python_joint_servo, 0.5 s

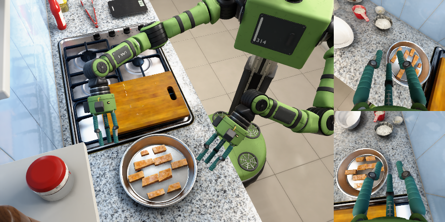R joints 68 44 -40 47 -86 66 -84, 703 -359 1120, 62 50 -60, 78 -46 43, 39. L joints 56 9 -54 96 -164 77 82, 629 -49 1121, 78 -27 -56, 9 -84 53, 39. Torso joints 827. Camera 981 -20 1867, -51 -25 -82, -44 90 1
right.servo_j([1.179, 0.771, -0.702, 0.818, -1.496, 1.145, -1.467])
right.gripper.move(0.039)
left.servo_j([0.983, 0.151, -0.939, 1.671, -2.859, 1.350, 1.426])
left.gripper.move(0.039)
torso.move(0.827)

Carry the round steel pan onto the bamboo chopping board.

right.servo_j([1.181, 0.769, -0.724, 0.802, -1.476, 1.132, -1.482])
left.servo_j([0.973, 0.154, -0.946, 1.668, -2.865, 1.336, 1.429])
torso.move(0.801)
